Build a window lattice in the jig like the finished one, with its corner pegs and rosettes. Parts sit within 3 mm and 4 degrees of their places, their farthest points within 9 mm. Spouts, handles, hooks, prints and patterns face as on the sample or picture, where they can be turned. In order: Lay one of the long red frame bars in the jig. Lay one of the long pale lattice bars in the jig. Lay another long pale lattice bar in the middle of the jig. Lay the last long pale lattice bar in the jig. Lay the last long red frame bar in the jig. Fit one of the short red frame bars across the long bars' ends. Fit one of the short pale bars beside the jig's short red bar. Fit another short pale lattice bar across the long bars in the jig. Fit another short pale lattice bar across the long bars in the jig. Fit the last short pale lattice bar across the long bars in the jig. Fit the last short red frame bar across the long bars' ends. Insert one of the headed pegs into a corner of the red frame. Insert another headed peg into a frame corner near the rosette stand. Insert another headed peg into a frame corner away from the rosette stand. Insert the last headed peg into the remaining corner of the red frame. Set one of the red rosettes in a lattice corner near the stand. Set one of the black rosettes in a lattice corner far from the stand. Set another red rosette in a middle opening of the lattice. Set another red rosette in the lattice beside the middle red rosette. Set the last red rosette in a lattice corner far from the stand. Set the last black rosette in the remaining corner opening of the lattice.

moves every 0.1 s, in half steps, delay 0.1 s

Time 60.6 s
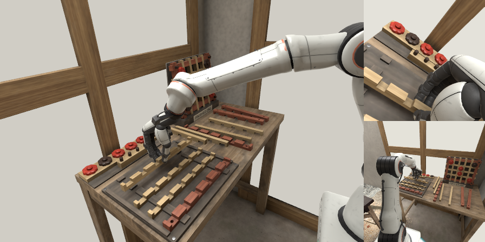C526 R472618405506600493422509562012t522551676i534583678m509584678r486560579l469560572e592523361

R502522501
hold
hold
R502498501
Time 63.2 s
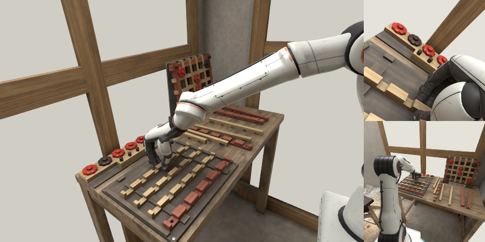C526 R472625405496600502422496562012t521550676i533583677m509583677r485561580l469560572e595522359

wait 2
Rt502517495i499492497m499492497
Rt500499500i500499500m500499500
Ri500501500m500501500
Rt500499500i500502500m500502500
Rt500499500i500502500m500502500
Rt500498500i500503500m500503500
Rt500496500i500504500m500504500r500500504l501498504
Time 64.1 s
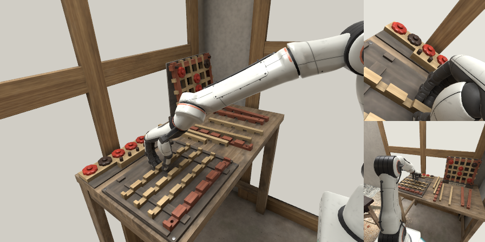C526 R472625405496600502422496563018t521547677i533585678m509586678r485561580l469560572e595522360

Rr500498505l500498504
Rr500497510l501497508
Rl500499505
Rr500500505l501500505
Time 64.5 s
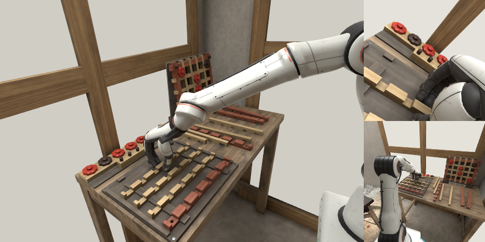C526 R472625405496600502422496563025t521543677i533589678m509589678r486557589l469556580e595522360

Rr500500503l501500502
Rr500500503l501500502
Rl500500502
R503486499r500499502l500500502
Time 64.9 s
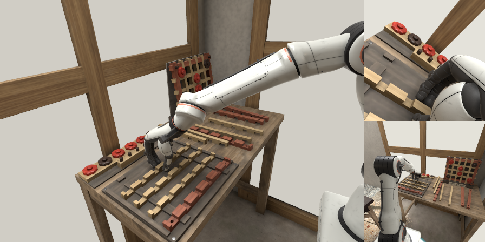C526 R472625405496600502422496563025t521543677i533589678m509589678r486558592l469557582e595522360

R503466499
R508450505500496500500r500500501l501499501
R518444516500488500500l501499501
R528456527500480500500t500502499m500499499
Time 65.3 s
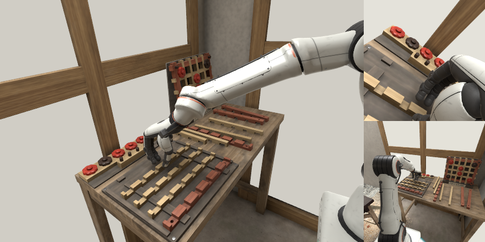C526 R473616407496600502420496559025t521543677i533589678m509589678r486557594l470556584e599520359

R537478535498472499500t501508498i500498500m500497499r500500498l501500499
R543498540498470499500t500502500i500501500m500499500r500500499l501500500
R542500541500470500500t500507498i500497499m500497499r500500498l500500499
R541498540500470500500t501512497i499494498m499494498r500500496l500500496
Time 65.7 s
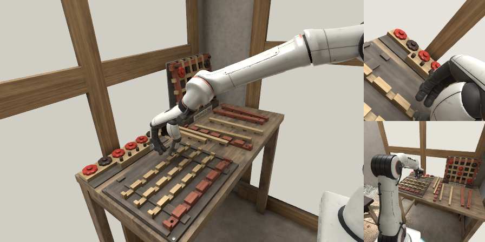C526 R481614414496600502410496543019t522548676i533589678m509588677r486557593l470556584e605518361

R542498541498468499500t501515495i499493498m499493497l501500496
R545498541498468499500t501509497r500500496l501501496
R546498544498466499500t499490503i501505502m501504502r500500504l500500504
R547496545500464500500t498484505i501505502m501507503r500500503l500499502
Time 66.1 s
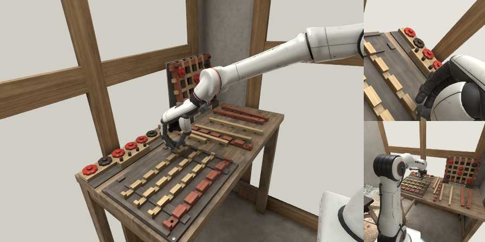C526 R490614423497600501402497521000t523561672i532582676m508581675r486557589l470556579e607519366

R548496547500464500500r500500503l500500502
R550498548499464497500m500502501r500500502l500500502
R550500548499464497500
R548500547499464497500
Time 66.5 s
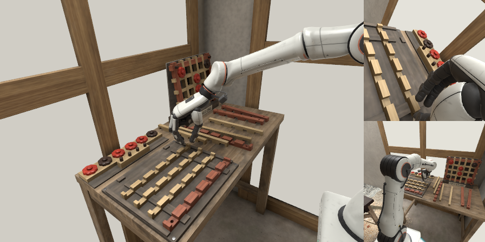C526 R502613435497600501401497490021t521545677i533587678m509588678r486557594l469556584e607520373

R549500546499464497500
R550500548499464497500
R550500548499464497500
R551502547499464494500
